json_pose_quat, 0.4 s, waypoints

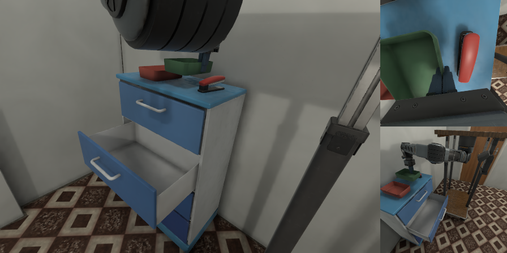R 570 -476 1002, 9 0 -100, -100 1 -9, 7. Camera 150 164 1102, 51 -73 -45, -79 -61 9
{"arm": {"position": [0.570, -0.476, 1.002], "rotation": [0.032, -0.704, 0.709, -0.032], "gripper": 0.007}}

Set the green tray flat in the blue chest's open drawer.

{"arm": {"position": [0.571, -0.476, 1.025], "rotation": [0.029, -0.707, 0.705, -0.034], "gripper": 0.000}}
